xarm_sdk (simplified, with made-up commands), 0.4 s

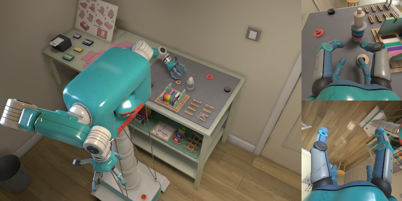R 316 -385 509, 0 0 -100, 0 100 0, 126, tips 0 -73 123, 72 0 123, 0 72 123, -72 0 123. L 83 614 72, 86 -8 -51, 26 -79 56, 51, tips 0 33 123, 32 0 123, 0 -32 123, -32 0 123. Base. Camera 733 -674 1443, -38 53 -75, 83 55 -3
right.set_servo_cartesian([316.1, -385.0, 509.3, 180.0, 0.0, 180.0])
right.set_gripper_position(850)
right.move_thumb(0.0, -72.6, 123.2)
right.move_index(72.4, 0.0, 123.3)
right.move_middle(0.0, 72.4, 123.3)
right.move_ring(-72.4, 0.0, 123.3)
left.set_servo_cartesian([82.7, 614.2, 71.8, 132.3, -41.0, 54.0])
left.set_gripper_position(344)
left.move_thumb(0.0, 32.6, 123.0)
left.move_index(31.9, 0.0, 123.4)
left.move_middle(0.0, -31.8, 123.1)
left.move_ring(-32.0, 0.0, 123.3)
base.move(0.0, 0.0, 0.0)

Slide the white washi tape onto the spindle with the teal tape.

right.set_servo_cartesian([316.3, -385.0, 509.2, 180.0, 0.0, 180.0])
right.move_index(72.3, 0.0, 123.3)
right.move_middle(0.0, 72.3, 123.3)
right.move_ring(-72.3, 0.0, 123.3)
left.set_servo_cartesian([47.2, 664.2, 62.9, 151.8, -33.2, 37.1])
left.set_gripper_position(358)
left.move_thumb(0.0, 33.4, 122.9)
left.move_index(33.7, 0.0, 123.3)
left.move_middle(0.0, -33.4, 122.8)
left.move_ring(-33.6, 0.0, 123.2)
base.move(0.1, 0.0, 0.0)
